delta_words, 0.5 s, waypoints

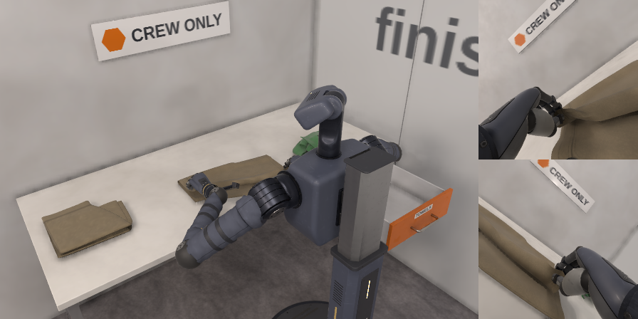R 178 1030 1606, -37 74 55, -41 -67 62, 0, tips 18 47 121, 20 62 127, 3 52 125, -12 49 122, -27 51 110. L -224 1030 1502, -37 74 56, 41 67 -62, 0, tips 18 -49 121, 23 -62 127, 4 -57 125, -13 -52 122, -28 -54 110. Base. Camera 1877, -2 51 86, 100 4 0

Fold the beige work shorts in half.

R right 0 open 15t495481503i501498497m501509500r500512500l500513500 L right 0 tipaway 0 open 14t496520505i497503498m500496500r500491500l501491500 B500500500
